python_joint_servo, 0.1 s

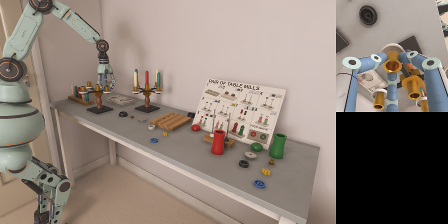R joints 27 16 109 7 45 -152, 400 -200 182, 4 0 -100, -50 86 -2, 24, tips 0 -19 145, 17 11 146, -18 11 147. Torso joints 266. Base. Camera -344 -1303 475, 73 59 -33, 63 -77 3
arm.servo_j([0.471, 0.276, 1.909, 0.122, 0.790, -2.648])
arm.gripper.move(0.024)
arm.move_thumb(0.000, -0.019, 0.145)
arm.move_index(0.017, 0.011, 0.146)
arm.move_middle(-0.018, 0.011, 0.147)
torso.move(0.266)
base.move(0.000, 0.000, 0.000)

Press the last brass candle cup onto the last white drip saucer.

arm.servo_j([0.473, 0.275, 1.907, 0.123, 0.793, -2.649])
arm.gripper.move(0.029)
arm.move_thumb(0.000, -0.023, 0.145)
arm.move_index(0.020, 0.012, 0.146)
arm.move_middle(-0.021, 0.012, 0.147)
